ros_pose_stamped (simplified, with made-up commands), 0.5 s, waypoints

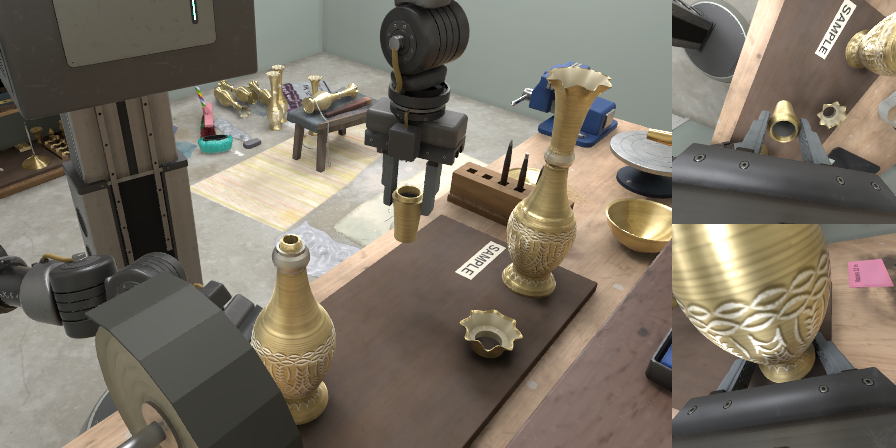R 560 -19 34, 73 51 -45, 58 -82 0, 76. L 494 195 191, 0 0 -100, 88 48 0, 41. Camera 984 -256 596, -68 47 -56, 56 83 2
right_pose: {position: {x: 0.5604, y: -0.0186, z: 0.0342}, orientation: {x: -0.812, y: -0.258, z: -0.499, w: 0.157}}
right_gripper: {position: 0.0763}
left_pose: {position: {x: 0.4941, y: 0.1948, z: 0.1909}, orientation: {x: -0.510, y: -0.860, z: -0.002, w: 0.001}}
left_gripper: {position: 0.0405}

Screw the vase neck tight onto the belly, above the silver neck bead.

right_pose: {position: {x: 0.5608, y: -0.0185, z: 0.0344}, orientation: {x: -0.810, y: -0.262, z: -0.501, w: 0.157}}
right_gripper: {position: 0.0664}
left_pose: {position: {x: 0.5373, y: 0.0868, z: 0.2820}, orientation: {x: -0.230, y: -0.973, z: 0.000, w: -0.001}}
left_gripper: {position: 0.0330}
